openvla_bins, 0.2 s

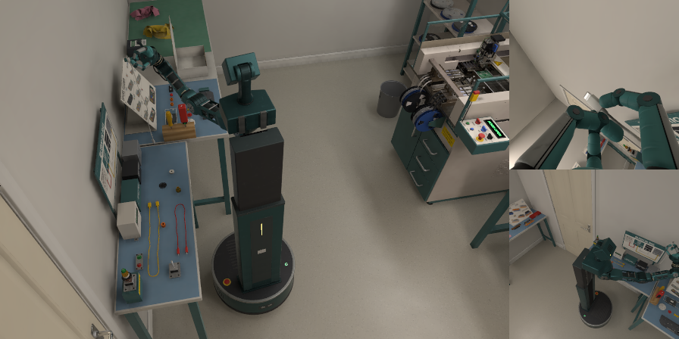R -577 -507 1895, -59 30 -75, -23 83 51, 27, tips 0 30 106, 15 9 136, -15 9 136. Base. Camera 2606, -1 -66 -75

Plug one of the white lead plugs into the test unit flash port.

128 128 128 128 128 128 39 128 128 128 128 128 128 128 128 128 128 128 128
